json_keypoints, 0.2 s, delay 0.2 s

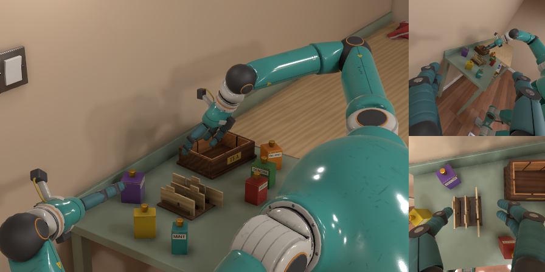R 548 -268 164, 50 -1 -87, -9 -99 -4, 81, tips 0 -54 146, 12 45 147, -12 45 147. L 431 283 300, 37 -89 -27, -81 -45 38, 126, tips 0 75 145, 12 -74 147, -12 -74 147. Base. Camera -337 1046 918, 50 -76 -42, -83 -56 1
{"right": {"points": [488.2, -266.8, 267.7, 553.0, -217.9, 165.8, 543.5, -318.5, 161.7], "thumb": [0.0, -53.6, 145.8], "index": [11.5, 44.7, 146.7], "middle": [-11.5, 44.7, 146.8]}, "left": {"points": [387.2, 389.5, 333.1, 372.2, 249.9, 328.3, 490.2, 315.6, 272.4], "thumb": [0.0, 75.2, 145.4], "index": [11.5, -74.1, 146.5], "middle": [-11.5, -74.1, 146.5]}, "base": [0.0, 0.0, 0.000]}

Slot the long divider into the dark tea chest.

{"right": {"points": [488.3, -267.1, 250.2, 551.5, -232.6, 147.8, 545.4, -303.4, 144.9], "thumb": [0.0, -39.6, 145.8], "index": [11.5, 25.6, 146.8], "middle": [-11.5, 25.6, 146.8]}, "left": {"points": [387.0, 389.5, 333.2, 371.9, 249.9, 328.4, 489.9, 315.5, 272.6]}}
